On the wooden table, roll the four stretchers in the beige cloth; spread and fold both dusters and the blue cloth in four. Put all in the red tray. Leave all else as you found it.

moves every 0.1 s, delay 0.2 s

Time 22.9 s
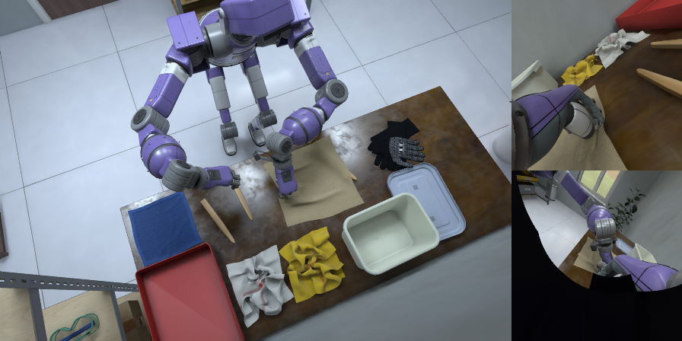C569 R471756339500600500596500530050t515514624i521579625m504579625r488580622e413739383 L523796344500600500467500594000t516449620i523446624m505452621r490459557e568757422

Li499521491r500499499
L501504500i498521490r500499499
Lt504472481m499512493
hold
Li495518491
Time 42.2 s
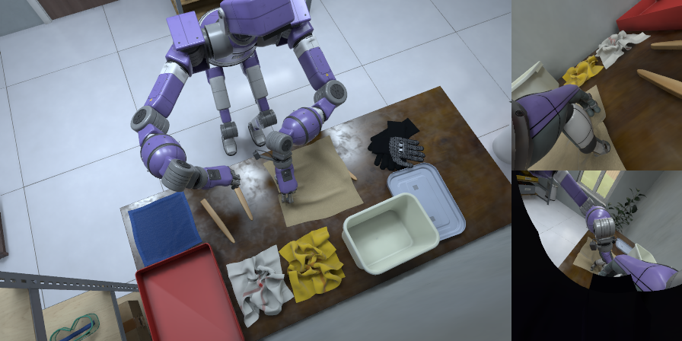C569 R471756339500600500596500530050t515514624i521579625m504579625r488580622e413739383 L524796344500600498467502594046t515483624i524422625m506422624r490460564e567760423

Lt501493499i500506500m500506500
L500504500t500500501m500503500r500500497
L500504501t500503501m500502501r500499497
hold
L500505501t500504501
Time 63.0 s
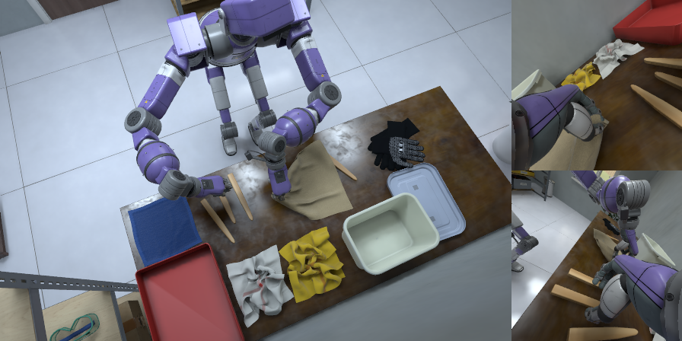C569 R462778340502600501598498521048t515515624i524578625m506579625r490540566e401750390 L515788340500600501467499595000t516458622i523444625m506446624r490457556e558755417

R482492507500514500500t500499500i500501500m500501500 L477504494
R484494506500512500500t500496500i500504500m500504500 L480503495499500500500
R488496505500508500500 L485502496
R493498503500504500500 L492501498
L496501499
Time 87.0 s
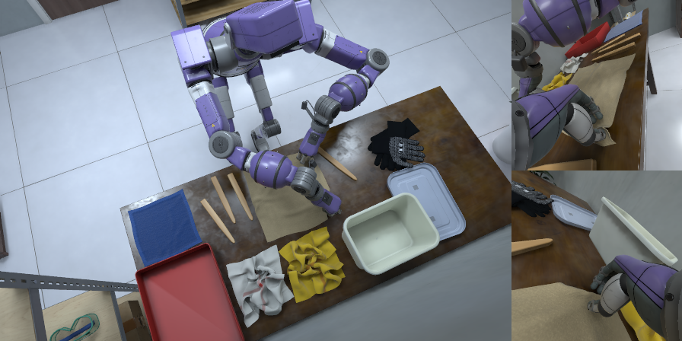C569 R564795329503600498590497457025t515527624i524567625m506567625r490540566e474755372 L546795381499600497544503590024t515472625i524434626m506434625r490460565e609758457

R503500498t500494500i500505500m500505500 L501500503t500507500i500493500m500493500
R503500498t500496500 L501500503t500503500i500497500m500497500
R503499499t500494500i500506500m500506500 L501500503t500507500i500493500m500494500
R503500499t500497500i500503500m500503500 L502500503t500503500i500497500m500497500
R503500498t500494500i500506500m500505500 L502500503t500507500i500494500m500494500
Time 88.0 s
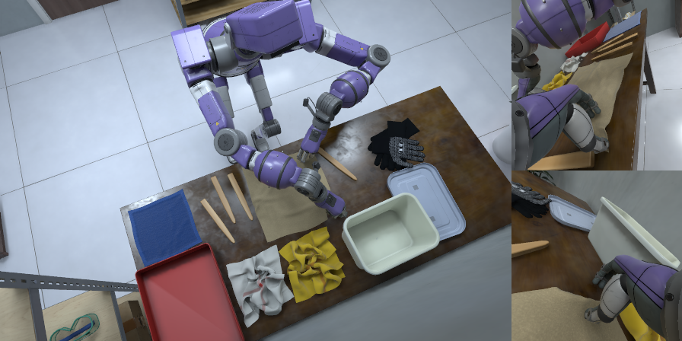C569 R566795327503600498590497457050t514514624i524579625m506579625r490540566e478754374 L547795383499600497544503590050t515486624i524421625m506421625r490460566e610757460

R494491502501499501500t501498500i500502500m500502500 L501490499
R491486503500497501500 L502486499501502500500
R487484503500496501500t500498500i500502500m500502500 L503484499501502500500
R483486504501495501500t500497500i500503500m500502500 L505485499500502500500
R478490504501492500500m500502500 L505489499500503500500t500499500
R472493505501490500500t500496500i500504500m500504500 L507492498501504500500
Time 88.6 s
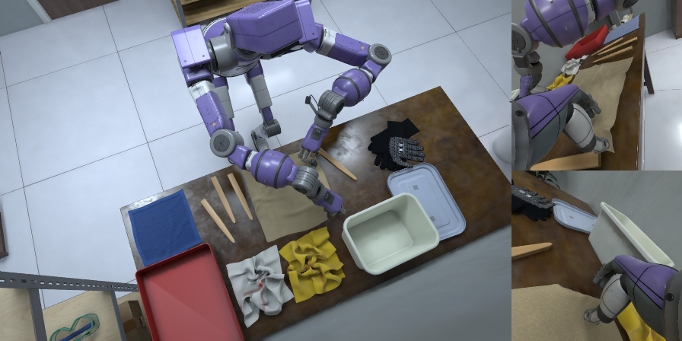C569 R562789329501600499592498460054t515512624i524581625m507582625r490540566e473752371 L548789383499600498546502589050t515486624i524421625m506421625r490460566e611754459

R466493505500488500500t500498500i500502500m500502500 L508493498501503500500
R461494506500487500500t500495500i500504500m500505500 L510494498500503500500
R456494506501487500500t500498500i500502500m500502500 L511494498499503500500i500501500m500501500
R452495506501487501500t500495500i500505500m500505500e457503496 L513495497500504500500
R450495506501487501500t500497500i500502500m500502500 L513496497500504500500
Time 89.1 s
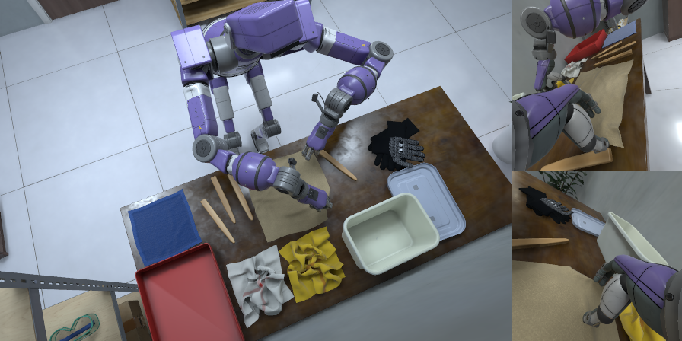C569 R543785332502600499598498481065t515507624i524587625m507587625r490540566e455756367 L553784382499600498552502585049t515485624i524421625m506421625r490460566e612752461

R446496506501487500500t500494500i500505500m500505500 L515496497500503500500
R446497506501487500500t500497500i500502500m500503500 L515496497500503500500t500499500i500501500m500501500
R445497506500487500500t500495500i500505500m500506500 L515497496500504500500
R448497506501487501500t500497500m500503500 L515498496500504500500
R449498505501487501500t500495500i500506500m500505500 L515498496500503500500
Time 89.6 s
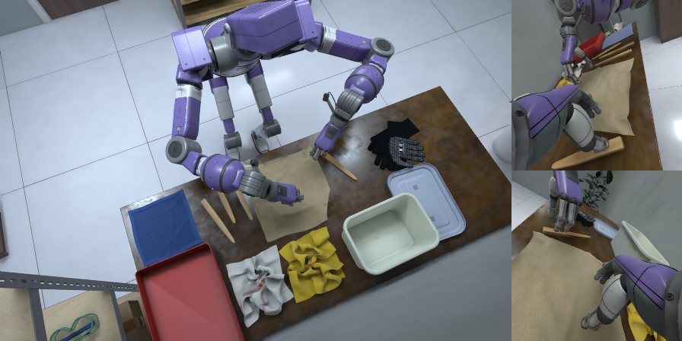C569 R518783335502600500600498502075t515502625i524592626m507592625r490540566e432758368 L560782381499600498557502582047t515485624i524422626m506422625r490460566e612751463

R452499505501487500500t500497500i500503500e468497509 L515498496500503500500
R456499505501487500500t500495500i500505500m500505500 L515499496500503500500
R461500504500488501500t500497500i500503500 L514500495500504500500t500499500i500501500
R466502504500489501500t500497500i500503500m500504500 L514502495501504500500
R470505503501490500500t500497500i500502500m500503500 L513505494500504499500
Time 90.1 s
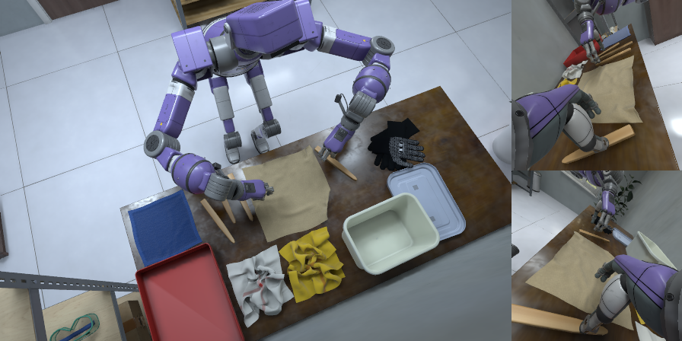C569 R493782338502600500597498525090t515494625i524600626m507599626r490540566e416757373 L567782379498600498562503578047t515484624i524423626m506423625r490460566e612750463

R472509503501491500500 L513508493500503499500t500499500m500501500
R476510502500492501500i499501500m500502500 L512510493500503500500
R481510502500494501500 L511510494500503500500
R487507502501496500500 L508508496500502500500
R494503501500498500500 L504504498
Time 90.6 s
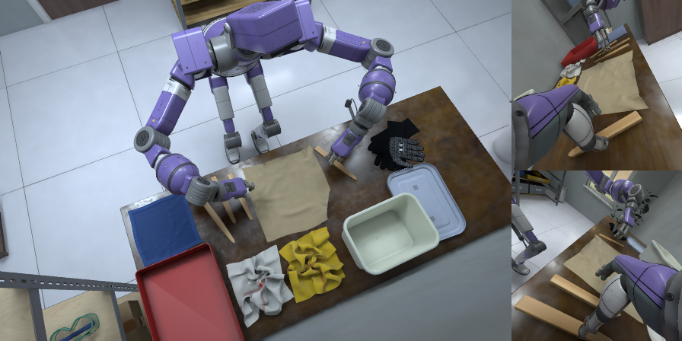C569 R479785339501600500591499541096t515491624i524603625m507603626r490540566e409758376 L574785375498600499567502574045t515483625i524424626m506423625r490460566e612752461

R498501500
hold
hold
R500504500 L500503499500501500500
R500508500 L500507499
R499511500501500500500 L500511499
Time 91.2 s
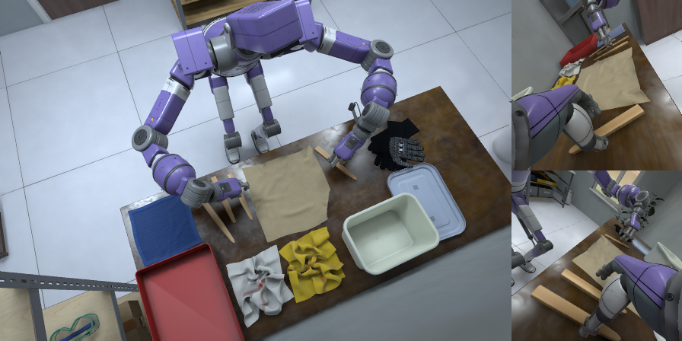C569 R476787339501600500590499543096t515491624i523603625m507603626r490540566e408759377 L576787374498600499568502573045t515483625i524424626m506424625r490460566e612752461

R499513500 L500513499500501499500
R499515500 L500515498e500501500
R499515500 L501514498
R499512500 L501511498
R500508500 L500508499
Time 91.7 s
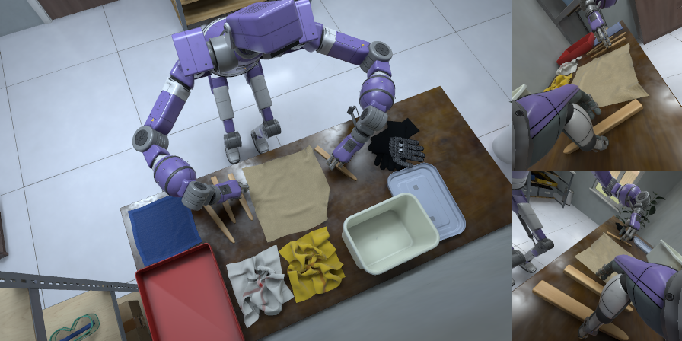C569 R476793339501600501590499543096t515491624i523603625m507603626r490540566e408761378 L576793374499600499569501572045t515483625i524424626m506424625r490460566e611754461

R500504500500499500500 L500505500500501500500
hold
L500500500
hold
Rt500502501i500499500m499498500 Lt500498500i500502500m500502500
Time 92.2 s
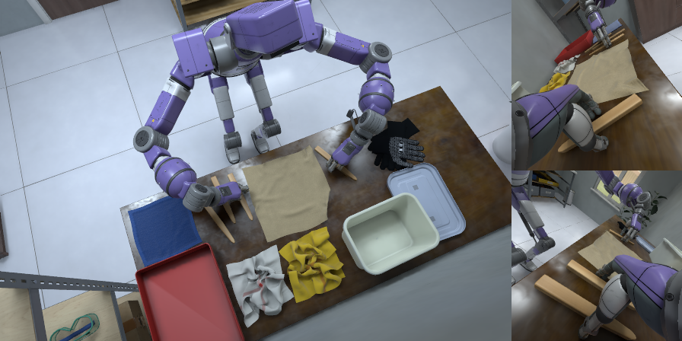C569 R476796339501600501590499544096t515491624i523603625m507603626r490540566e408762378 L576796373499600499570501572044t515483624i524424626m506424625r490460566e611755461

Rt500505502m499499500r500500499 Lt500495500i500503500
Rt500511502i500497501m500496500r500501498 Lt501490498i500505499m500505499r500500498
Rt500501500i501500500m501500500r500501500 Lt500499500i500501500m500501500r500500501
Rt500504501i500497501m500497500r500500499 Lt500501500r500500501
Rt500507501i500494501m500495500r500500497 Lt499504501
Rt501514502i500494501m500493500r500500497
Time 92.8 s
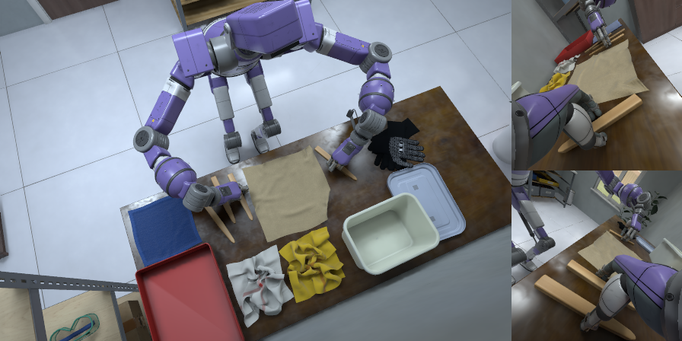C569 R476796339501600501590499544088t515497625i524599626m507601626r490541565e408762378 L576796373499600499570501572037t515478624i524427625m506427625r490460566e611755461

Rr500500497 Lt500501500
Rt500509500i500499499m500496500r500500497
Ri500501499
Rt500506499i500502498r500500497 Lt500499500i500501500
Ri500502498m500498500r500501497 Lt500495499i500503499m500502499r500500499
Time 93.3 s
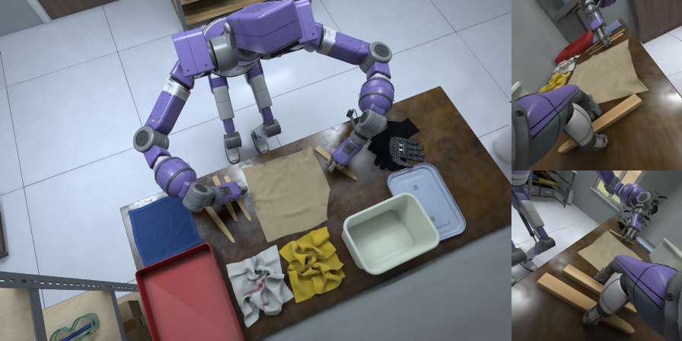C569 R476796339501600501590499544066t515509627i523588629m507593626r490541560e408762378 L576796373499600499570501572039t515480624i524426626m506426625r490460566e611755461

Rt501505499i500500498m500497500 Lt500498500i500502500m500502500r500501500
Rt501506499i500497499m500495500r500501498 Lt500496500i500502500m500502500r500500499
Rt500504499i500497499r500501498 Lt500500501r500500501
Rt500489499i501503499m500501500r500499509 Lt500498500r501500500
Rt499486499i501504499 Lt500501500m500501500
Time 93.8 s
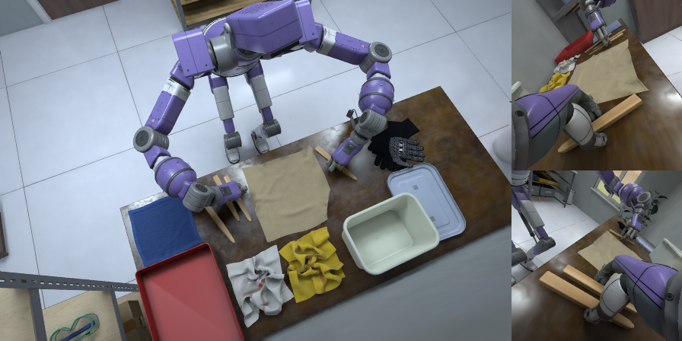C569 R476796339501600501590499544057t516514625i523586626m506588626r490542556e408762378 L576796373499600499570501572032t515476624i524429625m506428625r490460566e611755461

Rt499485498
Rt500497499i500499500m500498500 Lt500501500i500501500m500501500
R500500499t500504500i500499500m500498500 Lr499500500
Rt501512501i500497500m500496499r500500498
Rt500503501i500500499m500499500r500499500
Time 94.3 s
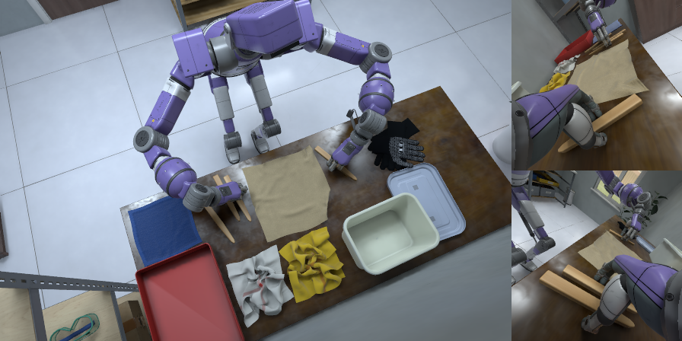C569 R476796339501600501590498544069t515504624i524589626m507588625r490541566e408762378 L576796373499600499570501572032t515477624i524430625m506430625r490460566e611755461

Rt500507500i500497500m500496500r500500499 Lt500499500i500501500m500501500
Rt500511499i500494500m500493499r500500497 Lt500496500i500502500
Rt501516499i499491500m500491499r500500497 Lt500499500i500501500
Rt500496500i500499500m500501500r500500502 Lt500495499i500502500m500502500
Rt500490500i500503500 Lt500501500i500499500m500501500
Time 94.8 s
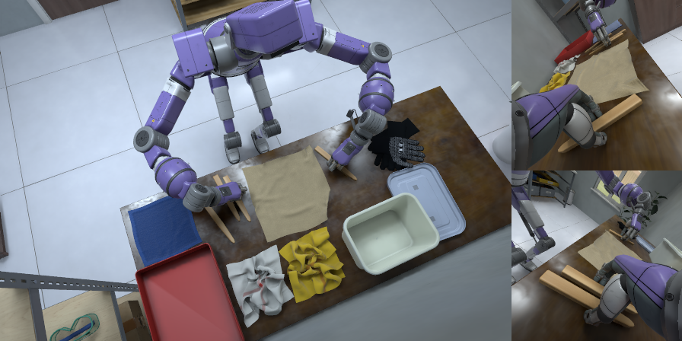C569 R476796339501600501590499544046t516519624i523581625m506580624r490540563e408762378 L576796373499600499570501572028t515474624i524432625m506431625r490460566e611755461

Rt499486500 Li500499500
hold
Rt500499500
Rt500505500i500498500m500498500 Lt500499500
Rt500506500 Lt500495499i500502500m500502500r500500499
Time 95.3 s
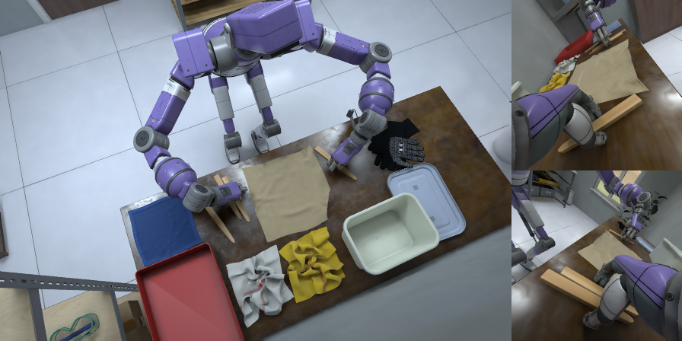C569 R476796339501600501590499544064t515506624i524585625m507585625r490540566e408762378 L576796373499600499570501572029t515475624i524431625m506432625r490460566e611755461

Rt501511500i500495500m500495500r500500498 Lt500499500i500501500m501500500r501500500
Rt501516499i500492500m500492499r500500497 Lt500501500
Rt501513499r500500497 Lt500502500r500500501
Rt499497500i500501500m500501500r500500502 Lt500496500i500502500m500502500r499500500
Rt499492501i500503500 Lt500500501i500501500m500501500
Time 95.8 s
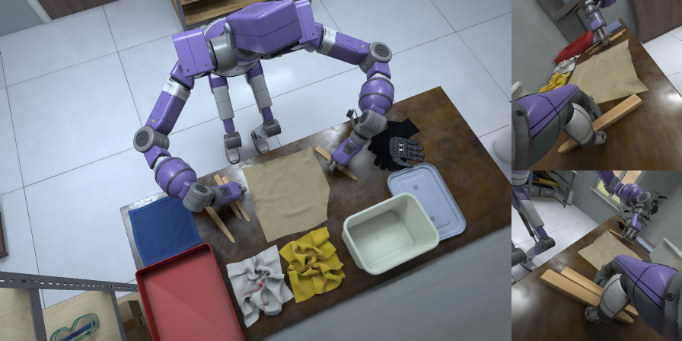C569 R476796339501600501590499544042t516521624i524577625m507578625r490540563e408762378 L576796373499600499570501572027t515474624i524432625m507432625r491460566e611755461

Rt499491501m500503501 Lt500496499i500502499m499502499r500500499
Rt500498500i500498500m500498501 Lt500501500i500499500m499500500r501500500
Rt500505500m500498500 Li500500501
Rt501512499i500495500m500496499r500500497 Lt500501500i500499500r500500501
Rt501518497i500493499m500494498 Lt501493498i500503499m500502499r500500499
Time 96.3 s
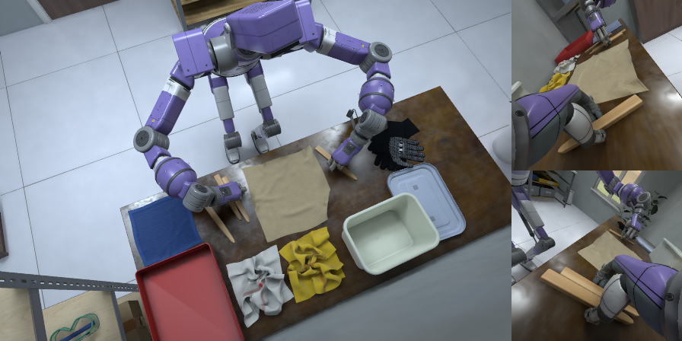C569 R476796339501600501590499544047t515516625i524578625m507578625r490540566e408762378 L576796373499600499570501572024t515472624i524433626m506433625r491460566e611755461

Rt501513498r500500497 Lt500498501i500504500m501502501r499500500
Rt501512498i499493499m500493499r500500497 Lt500498501m501504501
Rt501512498r500500497 Lt500502500i500499500m500499500r500500501
Rt501514497i499491499m499492499r500500497 Lt500495498i500500499m500501499r500500499
Rr500500497 Lt501488496i499503498m499503498r500500497
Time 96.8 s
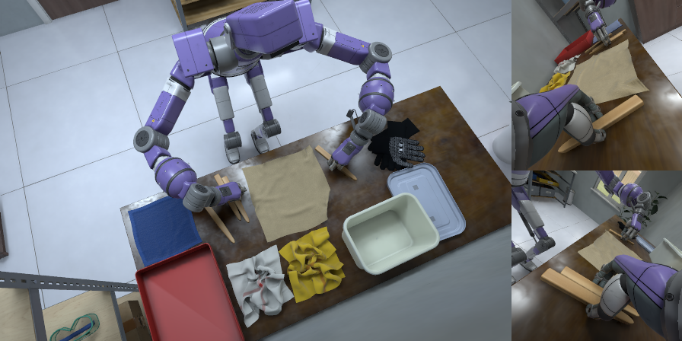C569 R476796339501600501590499544040t515521624i523576625m507576625r490541561e408762378 L576796373499600499570501572020t515471625i524435626m507435626r490460566e611755461

Lt501486496i499506498m500506498
Rr500501497 Lt501489497r500500497
Lt501489497i499508498m500507497r500500497
hold
Rt500515497r500501499 Lr500499497
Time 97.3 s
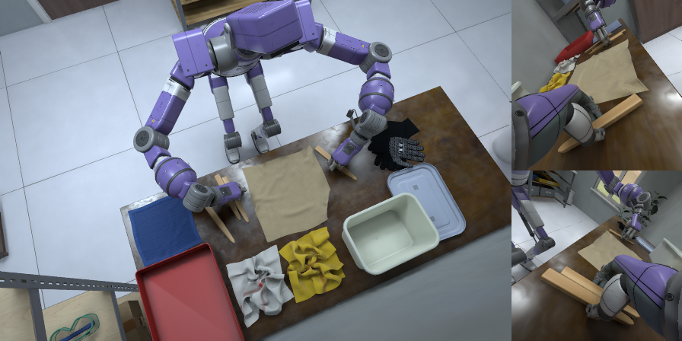C569 R476796339501600501590499544039t515521624i523575625m506576625r490541557e408762378 L576796373499600499570501572018t515468623i523435625m507435625r490460562e611755461

Lt501488496r500499497
Rr500502499
Lr500499498
hold
hold
Lr500499499
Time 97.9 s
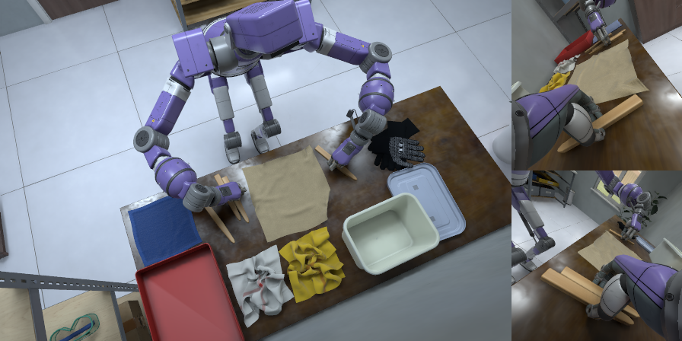C569 R476796339501600501590499544039t515521624i523575625m506576625r490544555e408762378 L576796373499600499570501572017t515468623i523436625m507436624r490458557e611755461

hold
hold
hold
hold
hold
hold
hold
hold
hold
Rm500492498
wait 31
R500497500500501500500 L500497500
R501492500500502500500 L500494500
R502487500499503500500e497492499 L501491500
R503484501500503500500 L501490500
R504486501500504500500 L501490500
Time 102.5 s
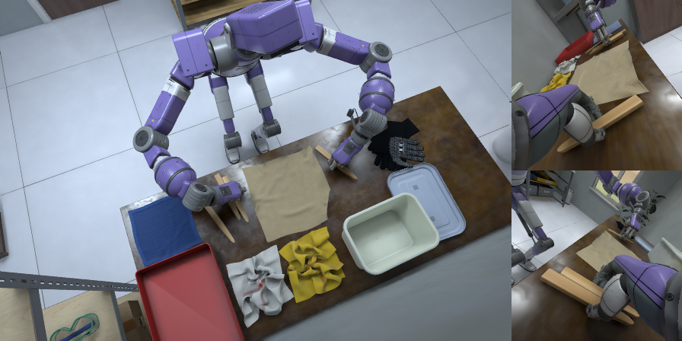C569 R476792339501600500591499541039t515521624i523575625m506576625r490544555e408761378 L576793373499600499570501572017t515468623i523436625m507436624r490457556e611754460

R505490501500505500500 L501491500500499500500
R505493501500509500500 L502492500500497500500
R506496501500513500500 L502494501500495500500
R508498502500515500500 L502495501500494500500
R510499503500516499500 L502495501500494500500
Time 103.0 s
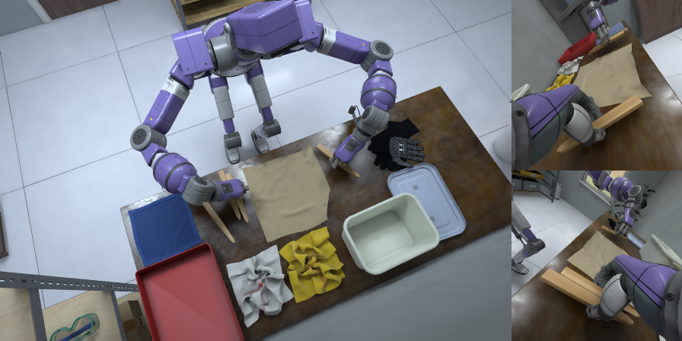C569 R479788340501600500596499529039t515521624i523575625m506576625r490544555e406759379 L577789373499600499567501574017t515468623i523436625m507436624r490457556e612752461

R512499503500517499500 L502495501500494500500
R513498504500517500500 L503496501500494500500
R515498504500516500500 L503496500500494500500
R516499504500516500500 L503496500500494500500
R518499505500516500500 L503496501500493500500
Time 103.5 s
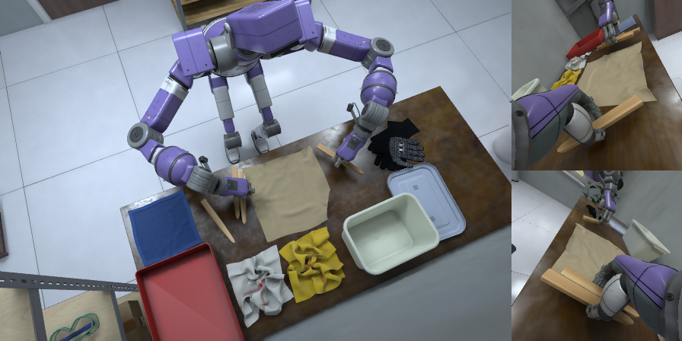C569 R485787341501600500600499499039t515521624i523575625m506576625r490544555e404760380 L578787374499600499558501581017t515468623i523436625m507436624r490457556e612751463

R519499506499517500500 L503496501499493500500
R519498506499517499500t501515497 L503496501499494500500
R520499506500517499500e508500495 L503497501500494500500
R521499506501516500500e512500493 L503497501500494500500t500488497i500506499m499506499
R522499506500516500500e515502492 L504497501500494500500
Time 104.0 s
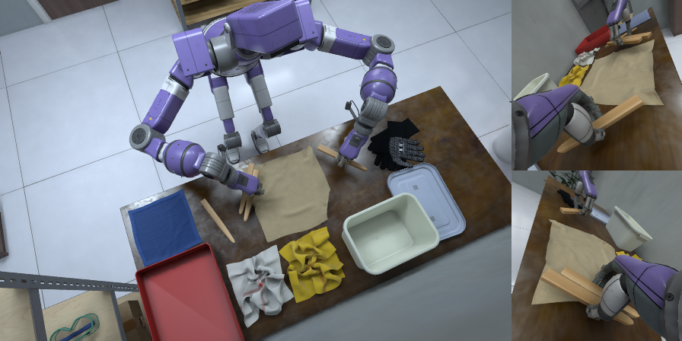C569 R495787344501600499595498470039t515521624i523575625m506576625r490544555e406761379 L580785374499600498548502587017t515468623i523436625m507436624r490457556e613750465

R522499506500517500500 L503497501500494500500
R522500506500517500500 L503497501500493500500
R522499506500517500500 L503497500500493500500
R522499507500517500500 L503498500500494500500
R522499506500517500500 L502498501500494500500
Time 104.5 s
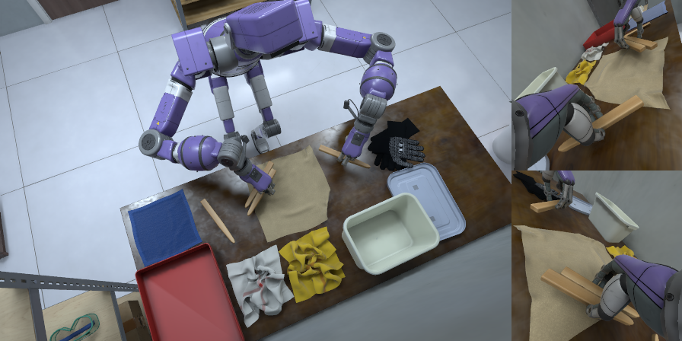C569 R506787347501600499582499443039t515521624i523575625m506576625r490544555e416763375 L582784375500600498538502593017t515468624i524436625m506435625r490457556e613749467

R522499506500516500500 L502498501500494500500
R522499506500516500500 L502498501500493500500
R521499506499517500500 L502499501500493500500
R520500506499517500500 L502499501500494500500
R519500505500516500500 L501500500500494500500
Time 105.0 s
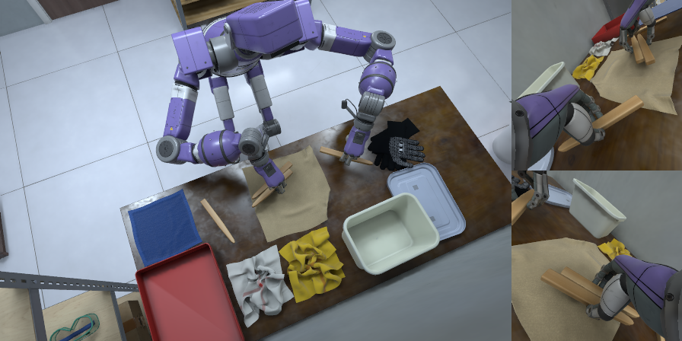C569 R518787350501600499561499421039t515521624i523575625m506576625r490544555e431765371 L583783375500600498527502596017t515468624i524436625m506435625r490457556e613748468

R519501505500515500500 L500500500500495500500
R518502505500513500500t502515497e528499498 L500500500500496500500
R518508505500511500500
R517512504500509500500
R511514503500506500500t501515497
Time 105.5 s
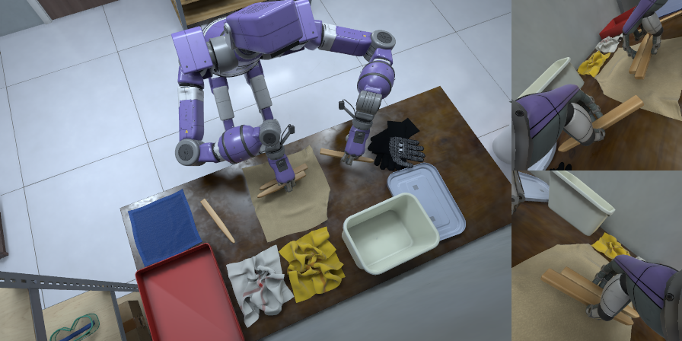C569 R527788353500600499539499408039t515521624i523575625m506576625r490544555e446766370 L583783375500600498519502598017t515468624i524436625m506435625r490457556e613748469

R505512502500504500500
R501511500
R500509500
R500507500
R500504500
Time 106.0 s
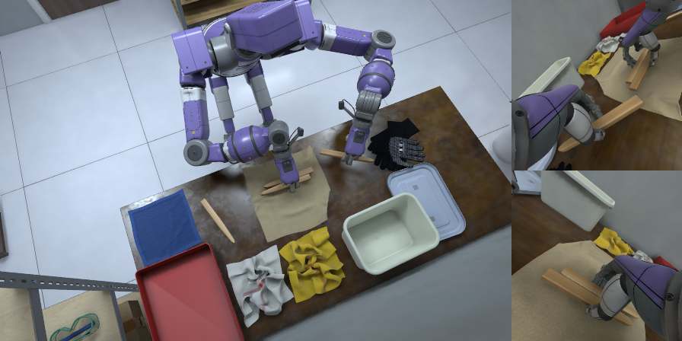C569 R530795354500600499532499405039t515521624i523575625m506576625r490544555e450769371 L583783375500600498519502598017t515468624i524436625m506435625r490457556e613748469

R500502500t500515497
hold
Lt502488496m500507497
hold
hold
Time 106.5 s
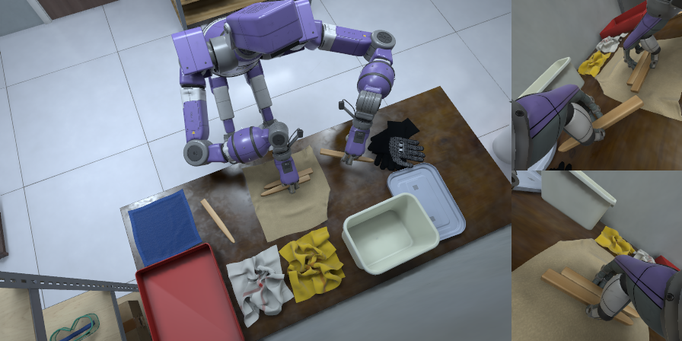C569 R530796354500600499533499405039t515521624i523575625m506576625r490544555e450770372 L583783375500600498519502598017t515468624i524436625m506435625r490457556e613748469

hold
Rt501514497m500493498
Rt500507499i500496499m500497499
Rt500499500i500501500m499500500
Rm500501500
Rt500499500i500502500m500502500
Rt500499500i500502500m500502500
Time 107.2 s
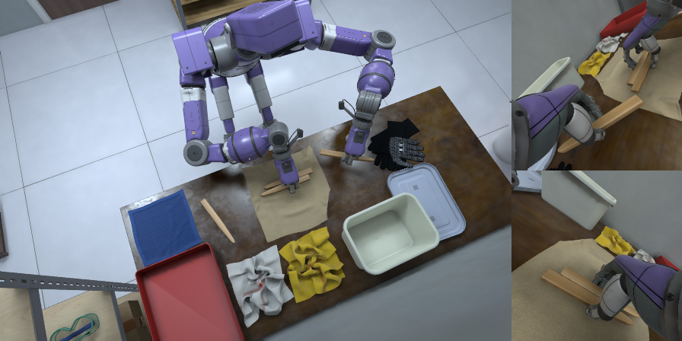C569 R530795354500600499533499405042t515519624i524576625m506576625r490544555e450770372 L583783375500600498519502598017t515468624i524436625m506436625r490457556e613748469

Rt500497500i500503500m500503500
Rt500493500i500505500m500504500r500498504
Rt500494500i500503500m500502500r500497506
Rm500501500r500498507
Rr500499506
Rr500499504
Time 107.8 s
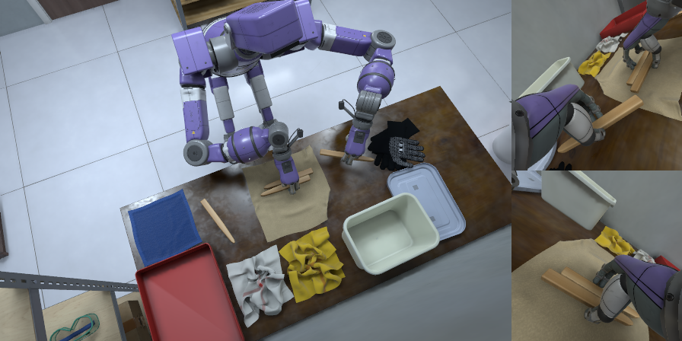C569 R530795354500600499533499405053t515513624i524581625m506581625r490541560e450770372 L583783375500600498519502598017t515468624i524436625m506436625r490457556e613748469

Rr500499503
hold
Rr500500501
hold
R499496500
R499491500500499500500
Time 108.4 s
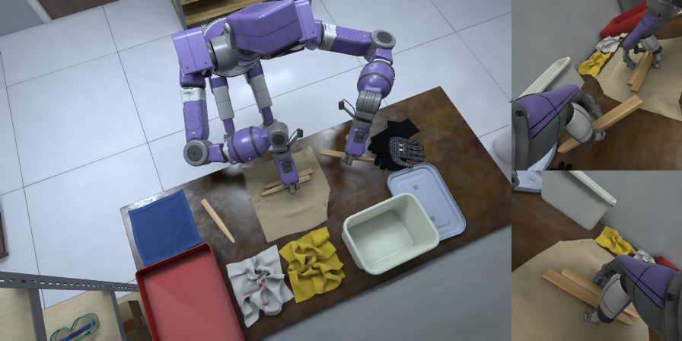C569 R530795354500600499533499405054t515512624i524581625m506581625r490540566e450770372 L583783375500600498519502598017t515468624i524436625m506436625r490457556e613748469

R498485499500497500500
R497481499500496500500
R496482498500494500500 L500500500500499500500
R495487498500491500500t500501500 L499500500500497500500
R493492497500488500500e483492497 L498500499500496500500
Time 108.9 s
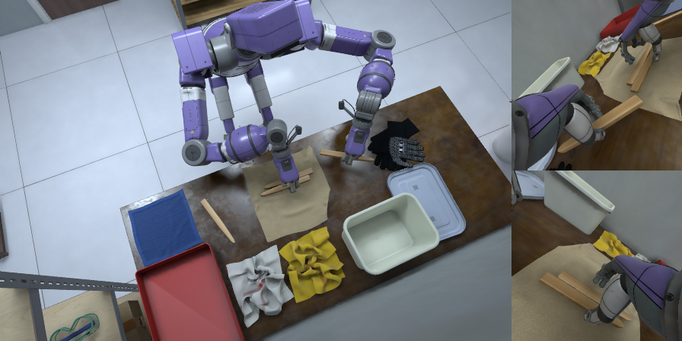C569 R529788353501600499538499408054t515512624i524581625m506581625r490540566e449766370 L583783375500600498519502598017t515468624i524436625m506436625r490457556e613748469

R491495496500485500500 L496500498500496500500
R489496494500483500500i500499500m500499500 L494499498500495500500i499507498
R487496493500483500500 L492500498500495500500
R484496492500483500500 L490500497500495500500
R482496492500483499500 L488500496500495500500
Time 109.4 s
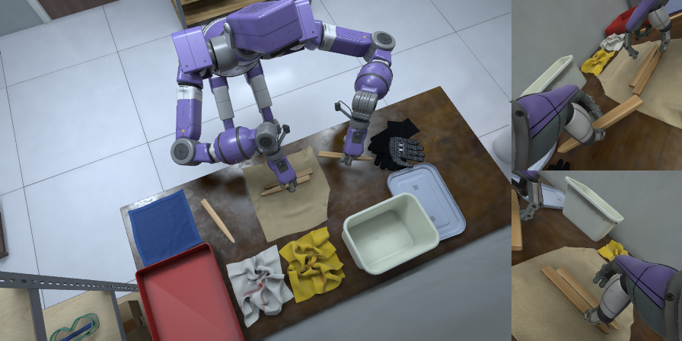C569 R524785351500600499561499421052t515513624i524580625m506580625r490540566e438764369 L581783374500600498510502599017t515468624i524436625m506436625r490457556e613749467

R480497491500483500500t500501500 L486499495500495500500
R480498490500484500500 L485500495500495500500
R479498489501484500500t500503500i500498500m500499500 L484500494500495500500
R477497488501484500500t500501500i500499500 L482500494500495500500e497502484
R476498487500483500500t500503500i500499500m500499500 L481500494500495500500
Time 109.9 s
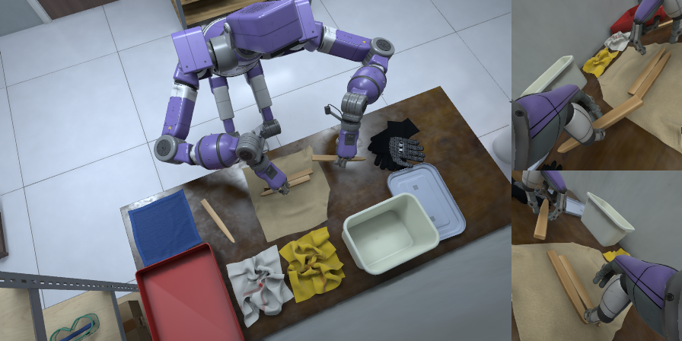C569 R514783346501600499582499443051t515514624i524580625m506580625r490540566e424762371 L573783372500600498501502600017t515468624i524436625m506436625r490457556e612751460

R474498487500483500500t501500500 L480500494500495500500
R475498487500484500500t500499500 L480500493500495500500
R474498487500484500500t500499500 L479500493500495500500
R474499486500483500500i500499500m500499500 L479500492500495500500
R474499486500483500500m501500500e489493503 L479499492500495500500
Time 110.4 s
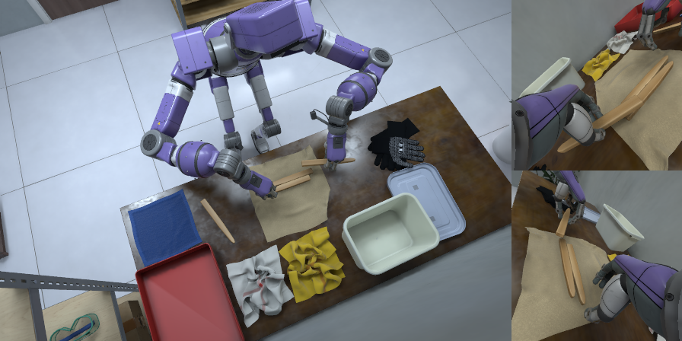C569 R501782339501600500595498470049t515515624i524579625m506579625r490540566e414759374 L563783368500600498492502600017t515468624i524436625m506436625r490457556e609753450

R474499486500483500500t500503500i500499500m500499500 L478500492500495500500
R474499487500483500500t500501500 L478500493500495500500
R475499486500483500500t500503500i500498500m500498500 L478500493500495500500
R476499487499484500500t499500500i500499500m500499500 L479500493500495500500
R477500487499483501500 L479500493500495500500e486500477
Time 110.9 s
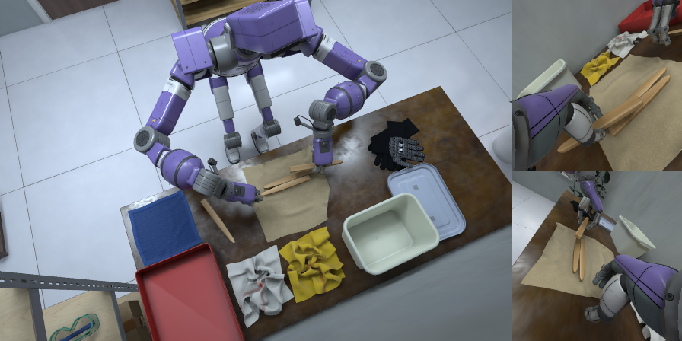C569 R488782332502600500600498500046t515516624i524578625m506578625r490540566e411757375 L552783364500600498483502598017t515468624i524436625m506436625r490457556e603756437

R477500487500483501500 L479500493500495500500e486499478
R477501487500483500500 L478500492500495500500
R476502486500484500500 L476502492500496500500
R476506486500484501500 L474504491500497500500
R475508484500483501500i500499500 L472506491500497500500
